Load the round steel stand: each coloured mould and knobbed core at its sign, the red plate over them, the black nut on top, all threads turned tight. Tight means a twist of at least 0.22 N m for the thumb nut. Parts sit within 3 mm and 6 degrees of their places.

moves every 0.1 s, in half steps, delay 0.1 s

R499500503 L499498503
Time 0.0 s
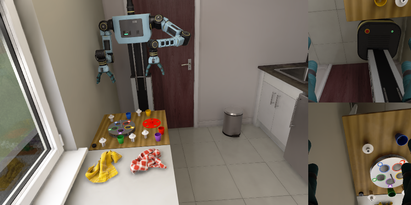C525 R394617628500600500600500491112t519434631i519566631m481566631r481434631e390586701 L494606620500600500400500508112t519566631i519434631m481434631r481566631e558550662

B500502500
B501507500
R501498502 B502514500
B503522500
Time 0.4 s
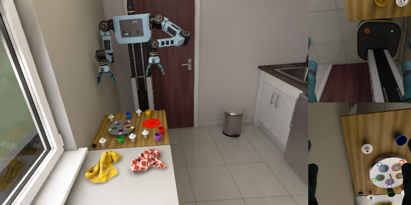C525 R396618627500600500600500491112t519434631i519566631m481566631r481434631e393586700 L496606619500600500400500508112t519566631i519434631m481434631r481566631e561550661

B504529500
B505535500
B506541500
B506546500
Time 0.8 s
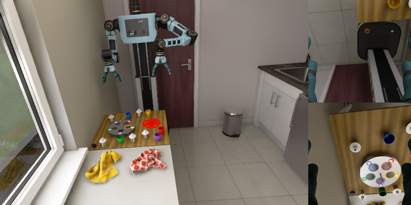C525 R411617624500600500600500491112t519434631i519566631m481566631r481434631e408586697 L512606616500600500400500508112t519566631i519434631m481434631r481566631e576550657

B507550500
B508554501
B508558501
B508560500
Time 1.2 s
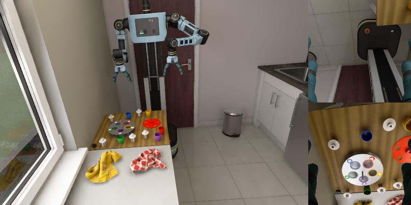C525 R434617618500600500600500491112t519434631i519566631m481566631r481434631e431586691 L535606610500600500400500508112t519566631i519434631m481434631r481566631e599550652

B508562500
B509563500
B509563500
B508562500
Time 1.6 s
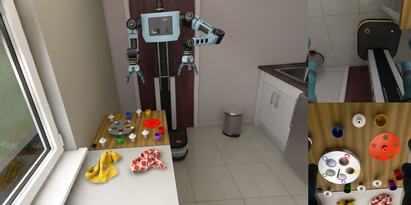C525 R462617612500600500600500491112t519434631i519566631m481566631r481434631e458586685 L563606604500600500400500508112t519566631i519434631m481434631r481566631e627550646

B508561501
B508558501
B508555500
B507551500
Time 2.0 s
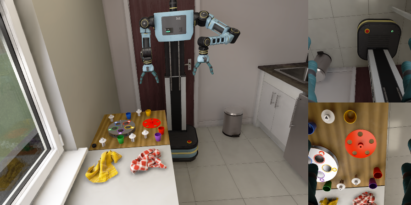C525 R488617607500600500600500492112t519434631i519566631m481566631r481434631e484586679 L589606599500600500400500508112t519566631i519434631m481434631r481566631e652550641

B507547500
B506541500
B505535500
B504529500
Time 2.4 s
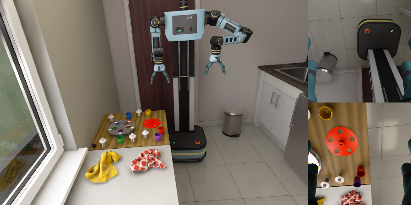C525 R507617602500600500600500492112t519434631i519566631m481566631r481434631e502586675 L607606594500600500400500508112t519566631i519434631m481434631r481566631e670550636

B503523500
B502516500
B501509500
hold
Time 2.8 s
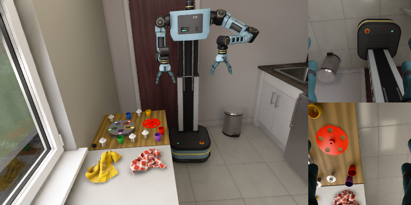C525 R514617601500600500600500492112t519434631i519566631m481566631r481434631e510586674 L615606593500600500400500508112t519566631i519434631m481434631r481566631e678550635

hold
hold
hold
hold
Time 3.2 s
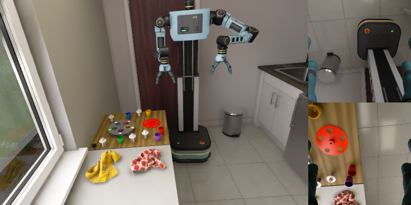C525 R513617601500600500600500492112t519434631i519566631m481566631r481434631e510586674 L614606593500600500400500508112t519566631i519434631m481434631r481566631e678550635

hold
B503502498
B508504493
B515508488
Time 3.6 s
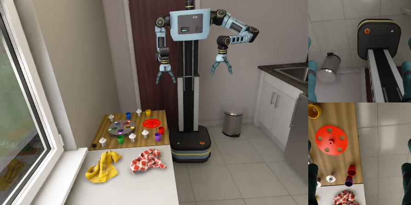C525 R513617600500600500600500491112t519434631i519566631m481566631r481434631e510586673 L614606592500600500400500509112t519566631i519434631m481434631r481566631e678550632

B522511483
B528514478
B534517473
B539520469
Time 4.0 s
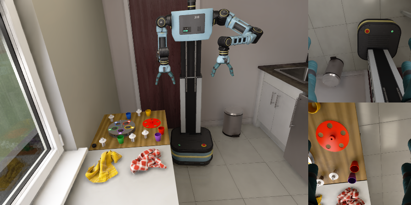C525 R512617592500600500599500484112t519434631i519566631m481566631r481434631e514586664 L612606576500600500401500516112t519566631i519434631m481434631r481566631e679550613

B544522466
B548524463
B551525460
B554526457
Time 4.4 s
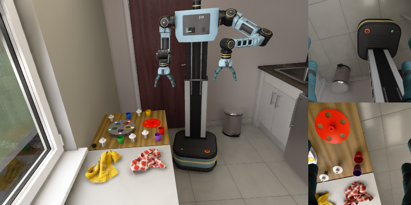C525 R509617577500600500596500473112t519434631i519566631m481566631r481434631e519586649 L607606551500600500404500527112t519566631i519434631m481434631r481566631e677550580

B557527455
B559529454
B559529454
B559529454
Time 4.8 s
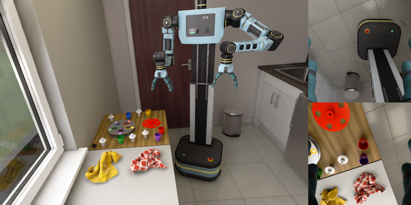C525 R503617560500600500592500460112t519434631i519566631m481566631r481434631e523586630 L596606520500600500408500540112t519566631i519434631m481434631r481566631e669550540

B558528454
B557527455
B555526458
B551525460
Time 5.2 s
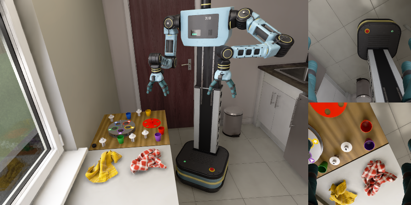C525 R495617545500600500585500448112t519434631i519566631m481566631r481434631e524586612 L581606492500600500415500552112t519566631i519434631m481434631r481566631e657550501

B547524462
B543522466
B539519470
B533517474
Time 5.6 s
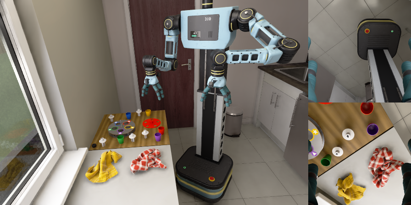C525 R487617533500600500579500439112t519434631i519566631m481566631r481434631e523586597 L567606472500600500421500561112t519566631i519434631m481434631r481566631e643550473

B527514478
B521511483
B515508488
B509504493
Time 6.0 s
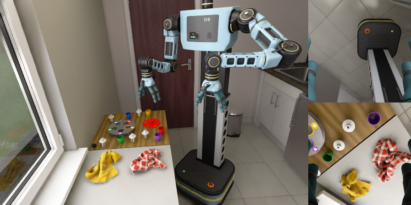C525 R482617528500600500576500435112t519434631i519566631m481566631r481434631e522586590 L559606462500600500424500565112t519566631i519434631m481434631r481566631e636550459

hold
hold
hold
hold
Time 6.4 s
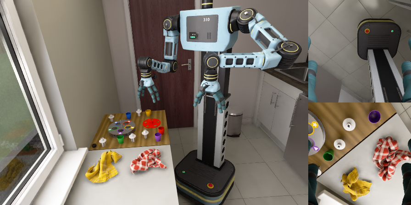C525 R482617528500600500575500434112t519434631i519566631m481566631r481434631e522586589 L558606463500600500424500566112t519566631i519434631m481434631r481566631e635550458

hold
hold
hold
R501498504e497508497 Le499506498
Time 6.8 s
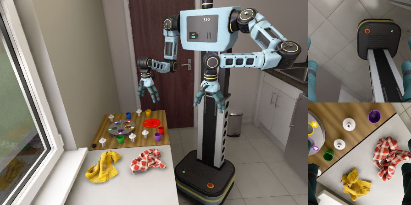C525 R482617528500600500575500434112t519434631i519566631m481566631r481434631e522586589 L558606462500600500424500565112t519566631i519434631m481434631r481566631e634550458

Re496512495
hold
hold
hold
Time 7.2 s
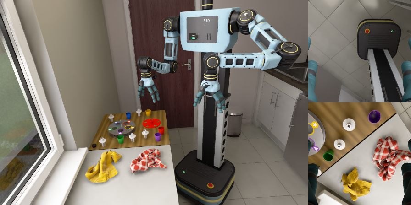C525 R482617528500600500575500434112t519434631i519566631m481566631r481434631e521587589 L558606462500600500424500566112t519566631i519434631m481434631r481566631e635551458

R501500502
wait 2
R501498502
R498488490496498501500
R494468464488492507500e472498489
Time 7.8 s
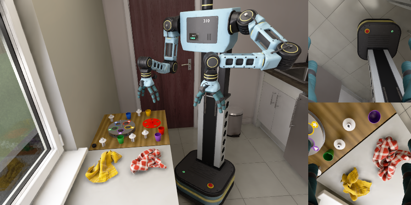C525 R482617528500600500575500434112t519434631i519566631m481566631r481434631e521587588 L558606462500600500424500566112t519566631i519434631m481434631r481566631e635551458

R492438430477484513500e447492484
R496404401467474519500e419482478
R507374381459464522500e394468470
R526354378458454525500e372450468
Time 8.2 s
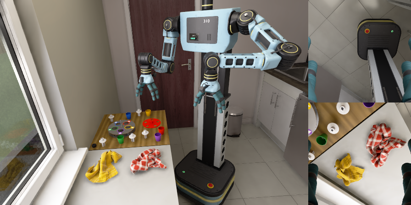C525 R480606515493599487582498442112t519434631i519566631m481566631r481434631e510585585 L558606462500600500424500566112t519566631i519434631m481434631r481566631e634551458

R550350391460448524500e357430470
R569362419469444520500e349406475
R580388458482446515500e349384488
R577424504498452511500e357366502
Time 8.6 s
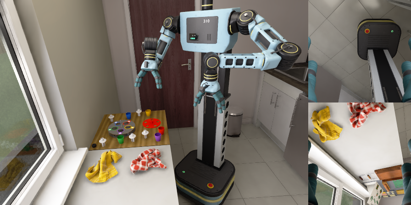C525 R488582497486592464595502469112t519434631i519566631m481566631r481434631e486571580 L558606462500600500424500566112t519566631i519434631m481434631r481566631e635551458

R561458547513464506500e372352520
R539486584526478501500e390346538
R515504610536494493500e415350552
R497512626541510489500e435358566
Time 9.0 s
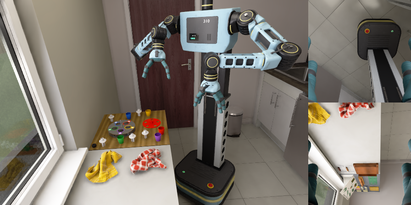C525 R498575503488594467599509488112t519434631i519566631m481566631r481434631e466547584 L558606462500600500424500566112t519566631i519434631m481434631r481566631e635551458

R491512630541522484500e455372573
R490508622538530481500e474392570
R494502607533532481500e487420565
R499498586525530482500e497444553
